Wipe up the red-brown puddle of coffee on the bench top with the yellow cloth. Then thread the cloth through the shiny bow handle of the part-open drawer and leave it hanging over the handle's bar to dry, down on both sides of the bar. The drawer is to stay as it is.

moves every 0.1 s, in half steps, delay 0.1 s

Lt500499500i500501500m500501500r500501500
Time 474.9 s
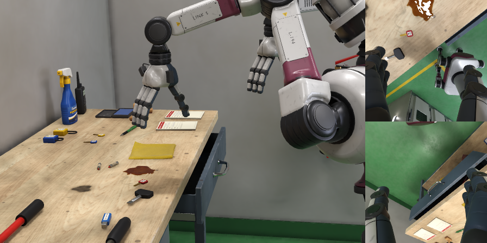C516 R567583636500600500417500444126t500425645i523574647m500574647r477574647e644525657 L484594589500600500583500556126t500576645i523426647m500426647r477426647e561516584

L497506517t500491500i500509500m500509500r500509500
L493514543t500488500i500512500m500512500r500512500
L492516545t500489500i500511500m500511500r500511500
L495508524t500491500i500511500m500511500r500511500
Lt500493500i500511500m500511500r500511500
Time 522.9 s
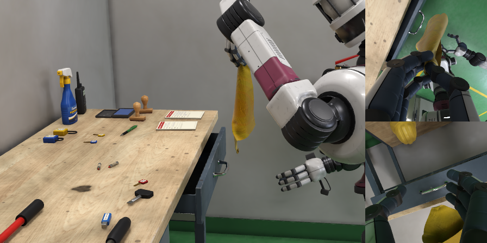C516 R582677667408537509480472406068t500456645i523542647m500542647r477542647e713636659 L546571670500600499596500529000t500507645i523502644m500492650r477506644e537533593

hold
hold
hold
hold
hold
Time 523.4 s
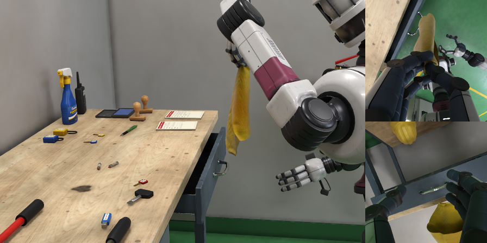C516 R582677667408538509480472406068t500456645i523542647m500542647r477542647e713636659 L546571670500600500596500529000t500507645i523502644m500492650r477506644e538533594

hold
hold
hold
hold
hold
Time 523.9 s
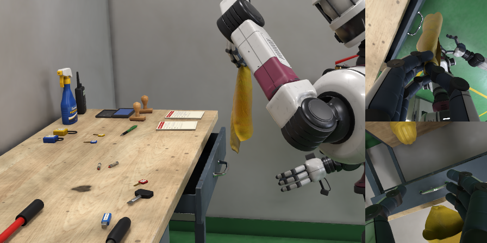C516 R582677667408538509480472406068t500456645i523542647m500542647r477542647e713636659 L546571670500600500596500529000t500507645i523502644m500492650r477506644e538533594

hold
hold
hold
hold
hold
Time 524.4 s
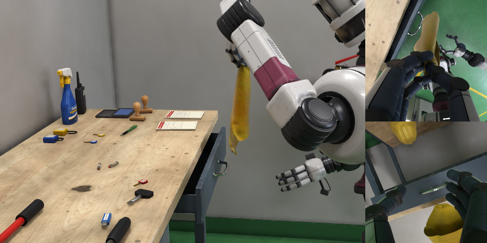C516 R582677667408538509480472406068t500456645i523542647m500542647r477542647e713636659 L546571670500600500596500529000t500507645i523502644m500492650r477506644e538533594

hold
hold
hold
hold
hold
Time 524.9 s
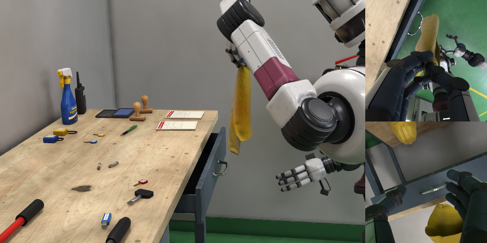C516 R582677667408538509480472406068t500456645i523542647m500542647r477542647e713636659 L546571670500600500596500529000t500507645i523502644m500492650r477506644e538533594

hold
hold
hold
hold
hold
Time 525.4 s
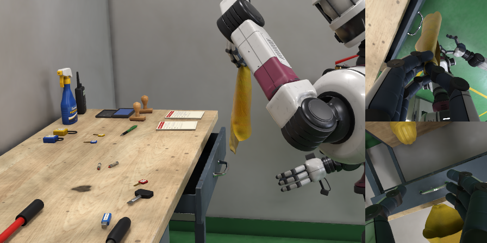C516 R582677667408538509480472406068t500456645i523542647m500542647r477542647e713636659 L546571670500600500596500529000t500507645i523502644m500492650r477506644e538533594

hold
hold
hold
hold
hold
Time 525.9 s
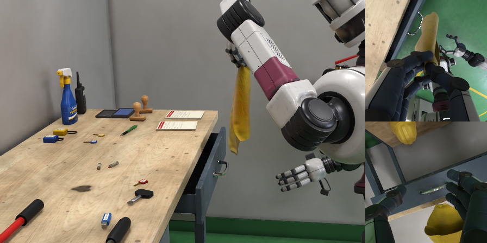C516 R582677667408538509480472406068t500456645i523542647m500542647r477542647e713636659 L546571670500600500596500529000t500507645i523502644m500492650r477506644e538533594

hold
hold
hold
hold
hold
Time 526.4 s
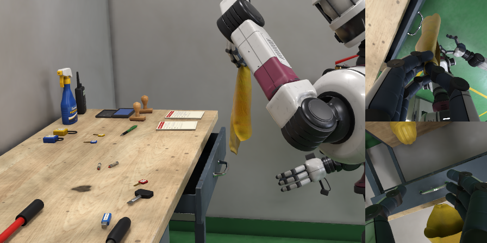C516 R582677667408538509480472406068t500456645i523542647m500542647r477542647e713636659 L546571670500600500596500529000t500507645i523502644m500492650r477506644e538533594

hold
hold
hold
hold
hold
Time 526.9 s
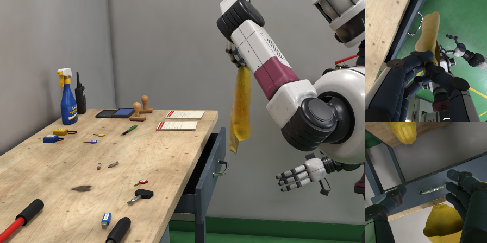C516 R582677667408538509480472406068t500456645i523542647m500542647r477542647e713636659 L546571670500600500596500529000t500507645i523502644m500492650r477506644e538533594

hold
hold
hold
hold
hold
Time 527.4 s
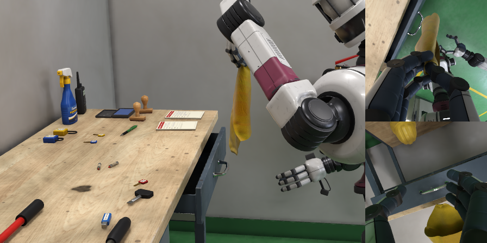C516 R582677667408538509480472406068t500456645i523542647m500542647r477542647e713636659 L546571670500600500596500529000t500507645i523502644m500492650r477506644e538533594

hold
hold
hold
hold
hold
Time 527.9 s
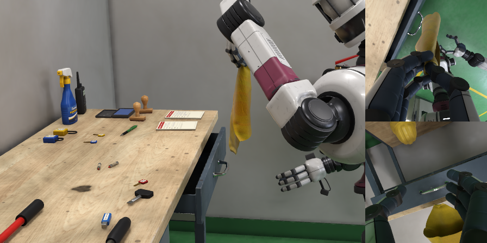C516 R582677667408538509480472406068t500456645i523542647m500542647r477542647e713636659 L546571670500600500596500529000t500507645i523502644m500492650r477506644e538533594

hold
hold
hold
hold
hold
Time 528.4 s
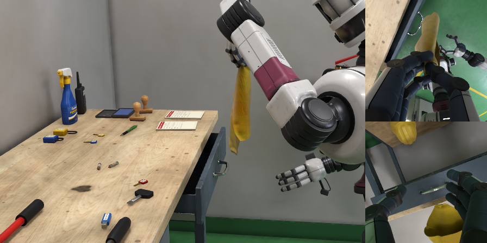C516 R582677667408538509480472406068t500456645i523542647m500542647r477542647e713636659 L546571670500600500596500529000t500507645i523502644m500492650r477506644e538533594

hold
hold
hold
hold
hold
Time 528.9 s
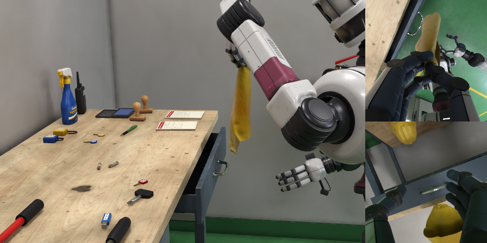C516 R582677667408538509480472406068t500456645i523542647m500542647r477542647e713636659 L546571670500600500596500529000t500507645i523502644m500492650r477506644e538533594

hold
hold
hold
hold
hold
